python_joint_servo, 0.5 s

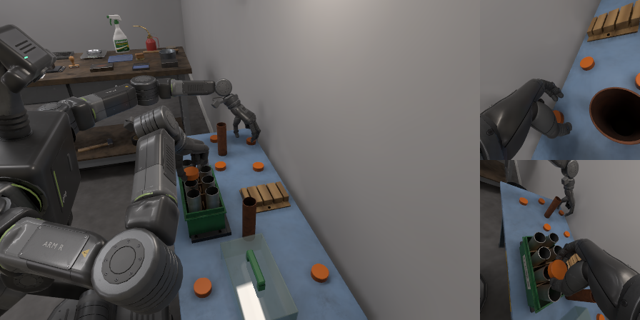R joints 107 38 -76 121 -97 74 -141, 423 -30 184, 1 -1 -100, 68 74 0, 38, tips 15 21 124, 24 73 125, 6 74 125, -10 42 56, -22 42 51. L joints 99 42 -93 50 114 -57 -39, 686 329 56, 1 0 -100, -77 64 -1, 57, tips 15 -11 124, 24 -82 125, 6 -83 125, -10 -40 66, -21 -39 60. Torso joints 191. Base. Camera 398 -667 659, 21 79 -57, 97 -26 0
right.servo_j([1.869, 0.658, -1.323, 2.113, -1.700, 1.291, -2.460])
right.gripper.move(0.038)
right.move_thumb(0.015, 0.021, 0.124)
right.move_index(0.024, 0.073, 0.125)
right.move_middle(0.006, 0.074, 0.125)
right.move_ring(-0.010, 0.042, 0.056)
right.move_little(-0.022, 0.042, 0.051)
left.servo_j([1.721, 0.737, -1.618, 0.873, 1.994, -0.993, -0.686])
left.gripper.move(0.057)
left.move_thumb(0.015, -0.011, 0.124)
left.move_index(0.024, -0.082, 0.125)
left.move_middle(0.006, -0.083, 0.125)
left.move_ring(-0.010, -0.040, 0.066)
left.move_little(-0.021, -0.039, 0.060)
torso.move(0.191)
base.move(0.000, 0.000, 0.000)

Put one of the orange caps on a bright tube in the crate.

right.servo_j([1.831, 0.669, -1.341, 2.143, -1.744, 1.263, -2.455])
right.gripper.move(0.023)
right.move_thumb(0.015, 0.031, 0.122)
right.move_index(0.023, 0.069, 0.124)
right.move_middle(0.006, 0.069, 0.123)
right.move_ring(-0.011, 0.042, 0.056)
right.move_little(-0.021, 0.041, 0.051)
left.move_index(0.024, -0.083, 0.125)
left.move_little(-0.021, -0.039, 0.059)
